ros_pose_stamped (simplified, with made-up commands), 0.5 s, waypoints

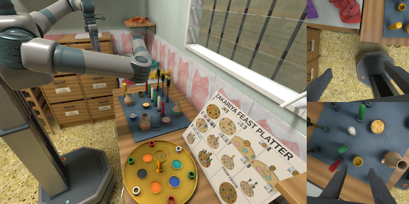R 614 -65 151, 0 0 -100, -98 -17 0, 52. L 415 197 325, 0 0 -100, 0 -100 0, 128. Base. Camera 204 -938 633, 42 70 -57, 86 -51 0
right_pose: {position: {x: 0.6139, y: -0.0647, z: 0.1508}, orientation: {x: 0.766, y: -0.643, z: 0.001, w: 0.002}}
right_gripper: {position: 0.0522}
left_pose: {position: {x: 0.4153, y: 0.1974, z: 0.3251}, orientation: {x: 1.000, y: 0.001, z: -0.001, w: 0.000}}
left_gripper: {position: 0.1280}
base: {forward: 0.0000, left: 0.0000, turn_left: 0.000}

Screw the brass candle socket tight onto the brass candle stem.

right_pose: {position: {x: 0.6135, y: -0.0646, z: 0.0355}, orientation: {x: 0.766, y: -0.643, z: 0.001, w: 0.001}}
left_pose: {position: {x: 0.4155, y: 0.1973, z: 0.3251}, orientation: {x: 1.000, y: 0.001, z: -0.001, w: 0.000}}
base: {forward: 0.0002, left: 0.0001, turn_left: 0.000}
